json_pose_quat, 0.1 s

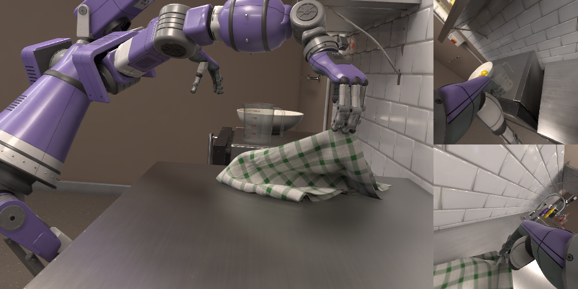R 163 -867 1057, 2 -8 -100, -29 -95 7, 0, tips 12 45 122, 22 52 126, 3 55 126, -13 47 121. L 476 -96 1073, 0 0 -100, -100 0 0, 96, tips 15 12 123, 21 -106 124, 4 -106 125, -13 -107 122. Camera -613 -1390 1144, 66 74 -15, 75 -66 6
{"right": {"position": [0.163, -0.867, 1.057], "rotation": [0.036, 0.988, -0.147, 0.014], "gripper": 0.000, "thumb": [0.012, 0.045, 0.122], "index": [0.022, 0.052, 0.126], "middle": [0.003, 0.055, 0.126], "ring": [-0.013, 0.047, 0.121]}, "left": {"position": [0.476, -0.096, 1.073], "rotation": [0.001, 0.708, -0.707, 0.000], "gripper": 0.096, "thumb": [0.015, 0.012, 0.123], "index": [0.021, -0.106, 0.124], "middle": [0.004, -0.106, 0.125], "ring": [-0.013, -0.107, 0.122]}}

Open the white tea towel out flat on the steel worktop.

{"right": {"position": [0.116, -0.882, 1.064], "rotation": [0.064, 0.978, -0.199, 0.017], "thumb": [0.018, 0.070, 0.109], "index": [0.019, 0.033, 0.116], "middle": [0.005, 0.043, 0.120]}, "left": {"position": [0.475, -0.096, 1.074]}}
